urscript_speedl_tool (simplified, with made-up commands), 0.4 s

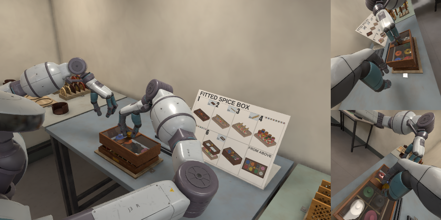R -154 586 998, -10 100 -1, -87 -8 49, 13, tips 21 40 153, 34 73 155, 9 73 154. L -298 567 1158, 0 100 0, -98 0 20, 25, tips 21 -35 153, 30 -80 155, 6 -80 155. Base. Camera 1511, 0 43 90, 100 -1 0

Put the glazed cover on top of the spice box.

right: speedl(in_tool([0.005, 0.005, 0.010, 0.00, 0.00, 0.00]), a=5)
right: rq_move(255)
right: set_thumb([0.000, 0.000, 0.000])
right: set_index([0.000, 0.000, 0.000])
right: set_middle([0.000, 0.000, 0.000])
left: speedl(in_tool([0.000, 0.000, 0.000, 0.00, 0.00, 0.00]), a=5)
left: rq_move(203)
left: set_thumb([0.000, 0.000, 0.000])
left: set_index([0.000, 0.000, 0.000])
left: set_middle([0.000, 0.000, 0.000])
set_base([0.000, 0.000, 0.000])
